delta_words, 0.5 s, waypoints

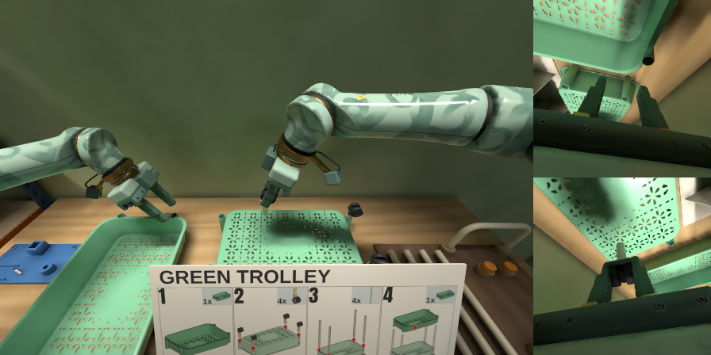R 4 311 331, -35 93 9, -26 0 -97, 26. L -261 387 362, 47 88 0, -1 1 100, 45. Base. Head 0 38. Camera 1320, 0 61 79, 100 0 0

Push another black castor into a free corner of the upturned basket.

R left 113 down 38 away 52 cw 3 close 10 L right 0 tipaway 0 B500500500
